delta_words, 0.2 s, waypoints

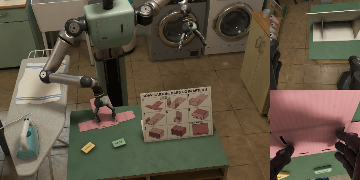R -249 1536 1507, 22 89 -39, 95 -11 30, 78, tips 0 -49 145, 23 46 147, 0 46 146, -23 46 146. L 308 1161 1740, 15 73 -66, -99 15 -6, 126, tips 0 76 145, 23 -74 147, 0 -74 147, -23 -74 147. Base. Camera 1561, -3 66 75, 100 4 0

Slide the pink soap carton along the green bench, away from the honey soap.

R right 26 down 5 away 15 tipaway 1 ccw 1 close 15t500505501i500505501m500499500r500499500 L right 0 B500500500
